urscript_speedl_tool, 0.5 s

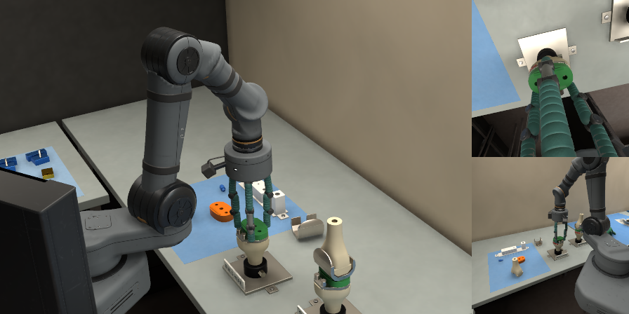R -16 949 1464, 0 100 0, 84 0 -55, 59. Base. Camera 1081, -3 47 88, 100 5 0

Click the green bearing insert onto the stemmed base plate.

speedl(in_tool([-0.001, 0.001, -0.016, 0.00, 0.00, 0.00]), a=5)
rq_move(156)
set_base([0.000, 0.000, 0.000])
